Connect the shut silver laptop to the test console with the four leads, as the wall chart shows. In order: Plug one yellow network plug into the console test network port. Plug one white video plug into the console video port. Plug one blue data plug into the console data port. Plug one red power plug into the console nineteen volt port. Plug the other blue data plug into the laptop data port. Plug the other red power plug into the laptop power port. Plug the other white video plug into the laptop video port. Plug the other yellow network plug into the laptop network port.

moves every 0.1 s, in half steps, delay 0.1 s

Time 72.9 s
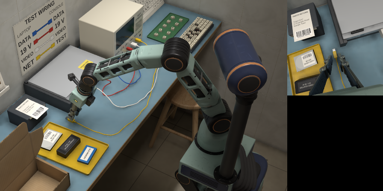C543 R441844586470594518551500586023e537736553

R492524505
R496514504
R498506500
hold
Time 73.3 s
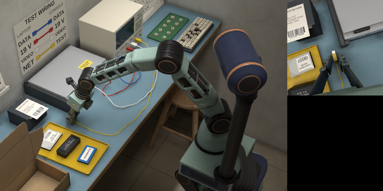C543 R439850587470594518551500586023e533738554

R500500498500500500477
R500500500
hold
hold
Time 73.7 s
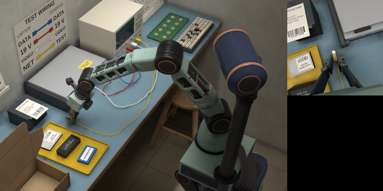C543 R439850587470594518551500586015e533738554

hold
hold
R502498498
R510488495
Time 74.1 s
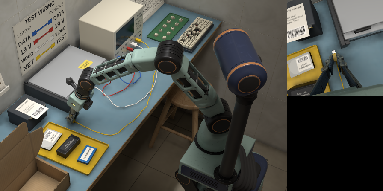C543 R439850587470594518551500586014e533738554

R523478492
R538468501
R551464516
R557464537500498500500
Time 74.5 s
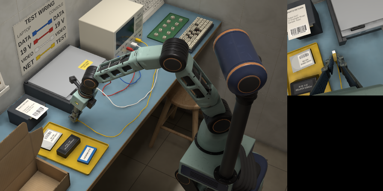C543 R444845586469593518551500586014e538735553

R558468555
R546476570500498498500
R530484575
R510492567
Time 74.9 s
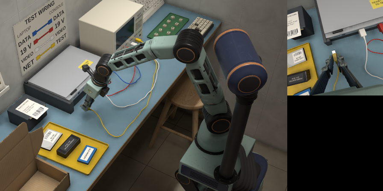C543 R457838600469593517549500587014e549729560

R495496556e483508513
R485500537
R484502521
R491502509
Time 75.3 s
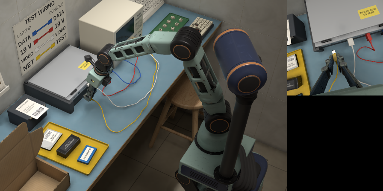C543 R455837610470594517549500587014e545731563

R496500504
hold
hold
R494500505
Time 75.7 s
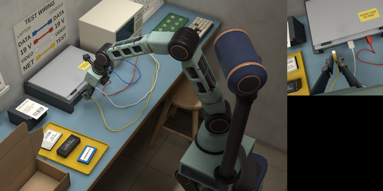C543 R454837611470594518549500587014e545731563

R489498509498498502500
R487500509
R487500509
R489500507
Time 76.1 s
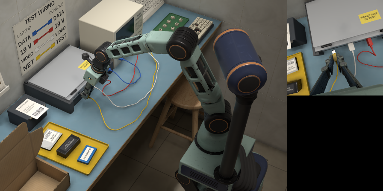C543 R452837613469594516549501587014e543732565

R490500505
R485498507
R481500510
R479500512
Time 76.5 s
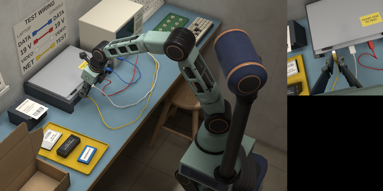C543 R450837614469594516549501587014e541733565

R479500512
hold
hold
R496500502
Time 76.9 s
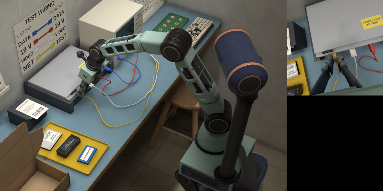C543 R448837615470594516549501587014e539735566

R502500498
R504500498
hold
hold
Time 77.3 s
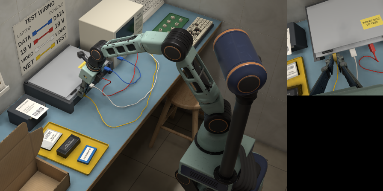C543 R448837615468593517549501587014e540734566

R502498498500500498511
hold
hold
hold
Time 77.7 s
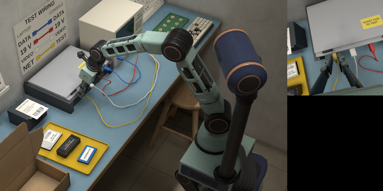C543 R448837615469594517549501587025e540734565

R504492498
R508478497
R517460491
R525446486
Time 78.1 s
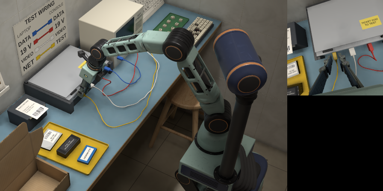C543 R449835614469594517549500587025e542733565

R536436481500500500540
R546432476500500500540
R551432470500500500540
R555436468500500498540
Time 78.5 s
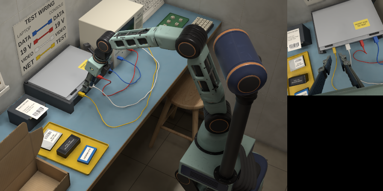C543 R457822610469593517549501587036e554727562

R553446472500500498540
R546454476500500498540
R538466481498500498540
R525476486498500498540
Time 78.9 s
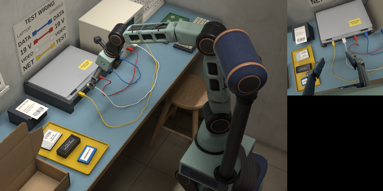C543 R469808604468593517548500587098e572722561

R515488491500500498532
R506496495500500500500
hold
hold
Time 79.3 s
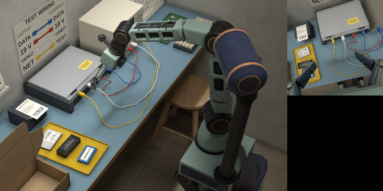C543 R472806602469594517548500587137e575722561

hold
hold
hold
hold
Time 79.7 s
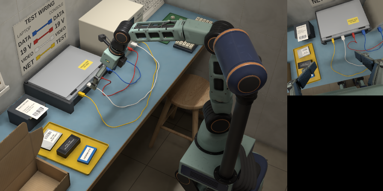C543 R472806602469594517549501587137e574722561

hold
hold
hold
hold
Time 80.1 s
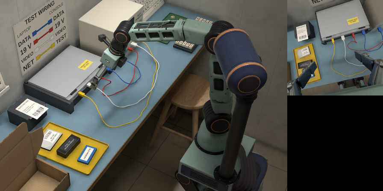C543 R472806602469594517549501587137e574722561

done
